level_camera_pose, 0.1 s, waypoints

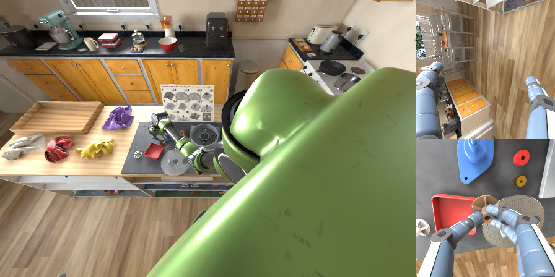R -316 807 529, 9 100 -1, 99 -9 -6, 6, tips 0 -12 145, 12 9 146, -12 13 147. L -544 656 -179, -82 57 9, 57 82 -6, 126, tips 0 75 145, 12 -74 147, -12 -74 147. Base. Head -54 56. Camera 922, 0 83 56, 100 0 0
R421702382509600499599491494006t500500500i500500500m500500500 L364664205418557509557582494126t500500500i500500500m500500500 B500500500 E500500

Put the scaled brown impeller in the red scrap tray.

R402705376508600499599492493000t500511496i500493497m500488495 E505500
